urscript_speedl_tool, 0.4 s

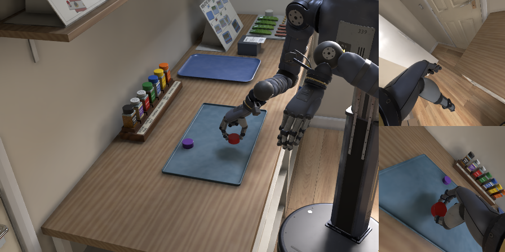R 111 955 1384, 0 100 0, -98 0 20, 36, tips 15 23 124, 24 74 125, 5 74 125, -10 40 59, -21 40 53. L 241 677 980, 0 100 0, 72 0 70, 96, tips 15 12 123, 21 -106 124, 4 -106 125, -13 -107 122, -28 -104 102. Base. Camera 1882, -4 54 84, 100 7 0

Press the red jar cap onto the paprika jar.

speedl(in_tool([-0.006, 0.012, -0.007, 0.00, 0.00, 0.00]), a=5) # right
rq_move(200) # right
set_thumb([0.000, 0.000, 0.000]) # right
set_index([0.000, 0.000, 0.000]) # right
set_middle([0.000, 0.000, 0.000]) # right
set_ring([0.000, 0.000, 0.000]) # right
set_little([-0.001, 0.003, -0.003]) # right
speedl(in_tool([0.000, 0.000, 0.000, 0.00, 0.00, 0.00]), a=5) # left
rq_move(0) # left
set_thumb([0.000, 0.000, 0.000]) # left
set_index([0.000, 0.000, 0.000]) # left
set_middle([0.000, 0.000, 0.000]) # left
set_ring([0.000, 0.000, 0.000]) # left
set_little([0.000, 0.000, 0.000]) # left
set_base([0.000, 0.000, 0.000])
